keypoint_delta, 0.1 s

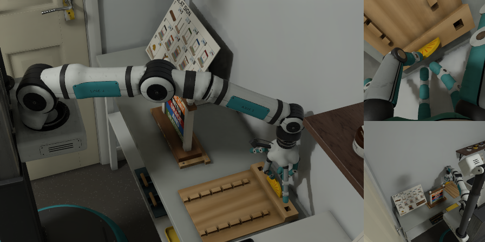R 365 1260 1091, 0 100 0, 93 0 37, 19, tips 0 -18 146, 113 -36 130, 10 14 146, -10 14 146, -108 -35 133. Base. Camera 1360, 3 69 73, 100 -4 0

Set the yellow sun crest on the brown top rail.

R500510499496500497504500500t500500500i501500499m500501500r500500500l496498496 B500500500
